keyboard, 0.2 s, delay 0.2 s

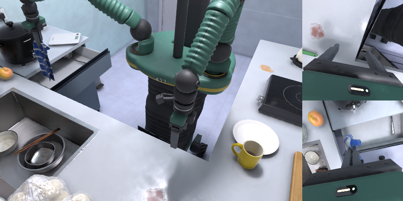R -627 618 1129, -12 99 7, 50 0 87, 4. L 107 667 519, 0 100 0, 45 0 89, 90. Base. Camera 1669, 0 68 73, 100 0 0

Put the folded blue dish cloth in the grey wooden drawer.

R> d3 f45 w9 k1 l2 x4
